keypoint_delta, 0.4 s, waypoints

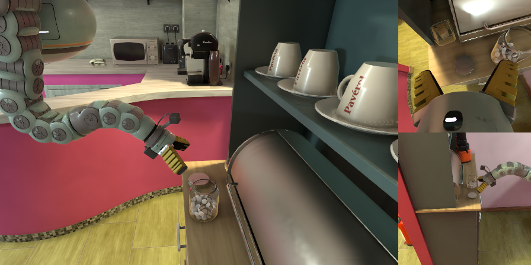R -33 368 591, 77 64 -1, -1 0 -100, 87. Camera 458, 1 43 90, 100 -2 0

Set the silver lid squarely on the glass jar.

R500525500
